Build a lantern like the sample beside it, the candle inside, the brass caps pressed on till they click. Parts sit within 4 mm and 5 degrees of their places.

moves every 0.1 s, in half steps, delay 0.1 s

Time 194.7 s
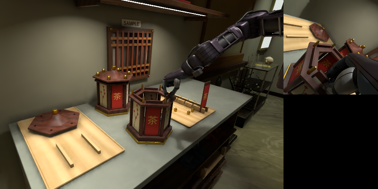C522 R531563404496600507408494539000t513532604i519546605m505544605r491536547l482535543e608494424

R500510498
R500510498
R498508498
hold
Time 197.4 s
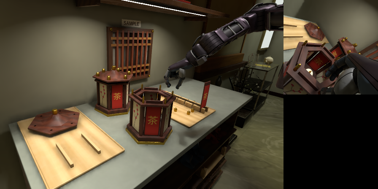C522 R537554411497600506410494543022t512522605i520556606m505557606r491534555l482533550e615487426

R571494574498514498500e583488499
R571498572498514498500e581492494
R572502570498514498500e580496490
R569502571500512498500e576494488
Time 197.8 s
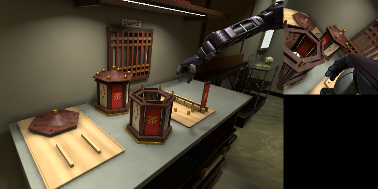C522 R552552427498600505414496551022t512522605i520556606m505557606r491534555l482533550e632484426

R571504572498512498500e571494485
R571502572498514500500e561492484
R571504572498514500500e561504482
R571506574498514498500e555514481
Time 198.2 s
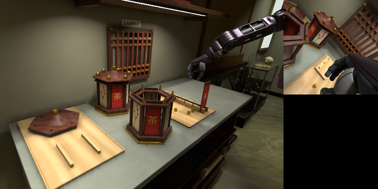C522 R568553442499600503420497560022t512522605i520556606m505557606r491534555l482533550e647482422

R571506572498514498500e547510482
R571506572500512498500e541514483
R569506571500512498500e534510484
R566508567498512500500e524510489
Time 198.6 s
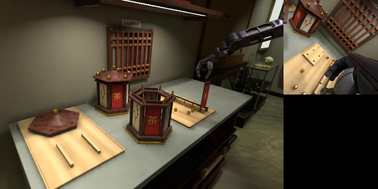C522 R584555458501600502426499567022t512522605i520556606m505557606r491534555l482533550e657485418

R553508555498512500500
R539514539
R522516521500504500500
R509516507
